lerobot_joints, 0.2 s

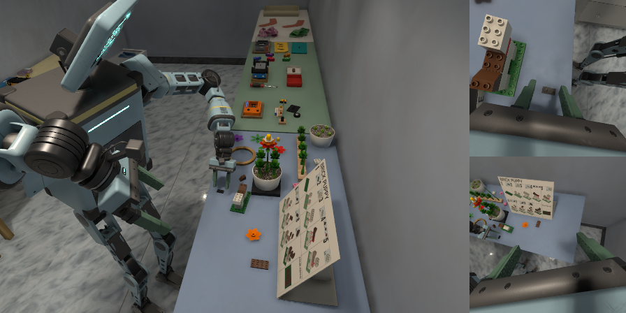R joints -17 142 34 88 -31 55 -25, 528 -244 1322, 40 41 -82, 71 -70 0, 110. L joints 57 71 -85 115 -103 43 -37, 328 273 829, 9 -43 -90, -98 -21 0, 47. Torso joints 508. Base. Camera 855 -510 1753, -39 67 -63, 88 47 -3
{"right_j1.pos": -16.8, "right_j2.pos": 142.0, "right_j3.pos": 34.5, "right_j4.pos": 88.5, "right_j5.pos": -31.1, "right_j6.pos": 55.0, "right_j7.pos": -24.5, "right_grip.pos": 100, "left_j1.pos": 57.3, "left_j2.pos": 70.7, "left_j3.pos": -84.9, "left_j4.pos": 115.5, "left_j5.pos": -102.9, "left_j6.pos": 43.1, "left_j7.pos": -37.4, "left_grip.pos": 42, "t1.pos": 507.8, "forward.pos": 0.0, "left.pos": 0.0, "turn_left.pos": 0.0}

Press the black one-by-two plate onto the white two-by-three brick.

{"right_j1.pos": -16.8, "right_j2.pos": 142.0, "right_j3.pos": 34.4, "right_j4.pos": 88.5, "right_j5.pos": -31.1, "right_j6.pos": 55.0, "right_j7.pos": -24.5, "right_grip.pos": 100, "left_j1.pos": 55.7, "left_j2.pos": 71.2, "left_j3.pos": -85.4, "left_j4.pos": 114.4, "left_j5.pos": -101.6, "left_j6.pos": 40.5, "left_j7.pos": -40.1, "left_grip.pos": 42, "t1.pos": 507.8, "forward.pos": 0.0, "left.pos": -0.1, "turn_left.pos": 0.0}
